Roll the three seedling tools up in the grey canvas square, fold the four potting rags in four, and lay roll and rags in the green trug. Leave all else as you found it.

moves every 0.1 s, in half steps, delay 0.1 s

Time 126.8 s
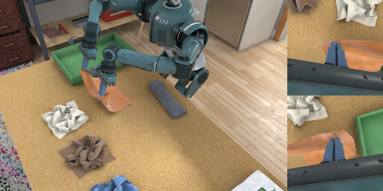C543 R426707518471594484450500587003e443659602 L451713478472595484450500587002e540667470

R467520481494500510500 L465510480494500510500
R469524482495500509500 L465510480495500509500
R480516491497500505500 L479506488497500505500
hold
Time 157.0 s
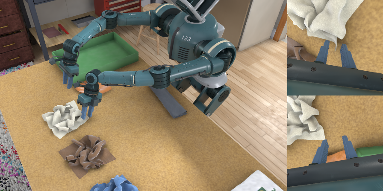C543 R404727510476595480436500577036e456674585 L432744470475593473562537569028e518680470

L499504497
hold
hold
L500500500500500500495
hold
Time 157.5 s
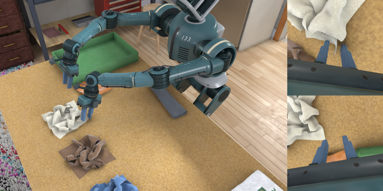C543 R404727510476595480436500577036e456674585 L432745469475593473562537569028e518681470

L500500500500500500495
hold
L500500500500500500495
hold
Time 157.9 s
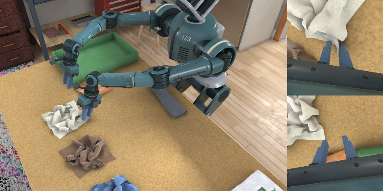C543 R404727510476595480436500577036e456674585 L432745469475593473562537569015e518681470

L500500500500500500496
hold
L500500500500500500497
hold
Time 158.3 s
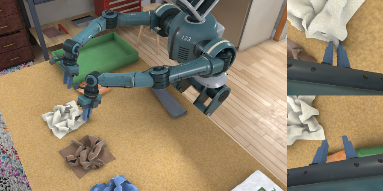C543 R404727510476595480436500577036e456674585 L432745469475593473562537569010e518681470

L500500500500500500497
hold
hold
hold
R501510487502506497504 L509490493500506500500
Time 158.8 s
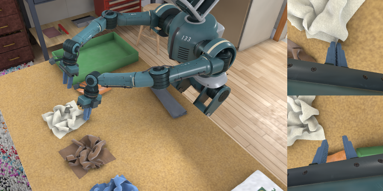C543 R404727510476595480436500577036e456674585 L432745469475593473562537569002e518681470

R505522473503510495500 L515480486500512500505
R510528467505510496500 L519478479500514500500
R511526469505510496500 L522484478500514500500
R514526471502510497500 L523486476500514500500
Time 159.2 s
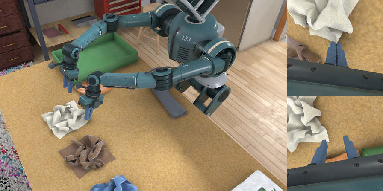C543 R405732505478596484441500581040e459677575 L435741466473593475568537563002e523677461

R517526471501506498500 L522490474500516500500
R516524472501504498500 L523492472500516500500
R516522472501504498500 L524494470501514498500
R510514483 L514498480501508498500
